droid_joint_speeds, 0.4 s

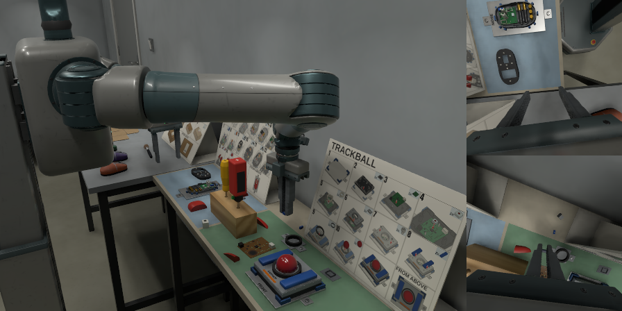R joints 90 32 -116 101 85 -65 58, 587 -164 69, 0 0 -100, 21 -98 0, 12. L joints 71 78 -97 126 -109 72 -37, 410 428 73, 0 0 -100, -100 -4 0, 76. Torso joints 774. Base. Camera -13 -1050 656, 41 84 -36, 89 -45 -3

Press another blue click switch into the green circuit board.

[-0.05, -0.49, 0.10, -0.19, 0.04, -0.07, -0.55, 0.95, -0.02, -0.01, -0.01, -0.01, -0.03, -0.02, 0.01, 0.41, 0.013, 0.000, 0.000, 0.000]
